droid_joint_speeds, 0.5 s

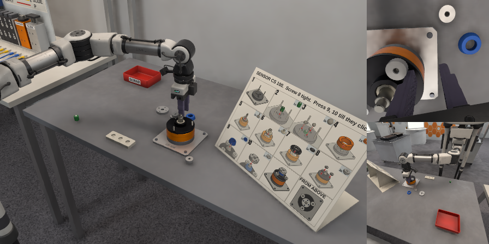R joints 1 96 90 74 -95 -91 5, 729 -378 83, 1 0 -100, 98 19 1, 31. Torso joints 662. Base. Camera -76 -909 693, 69 46 -57, 55 -83 0

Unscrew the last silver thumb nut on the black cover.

[-0.18, 0.01, 0.00, 0.18, -0.02, 0.03, 0.01, 0.71, 0.002, 0.000, 0.000, 0.000]
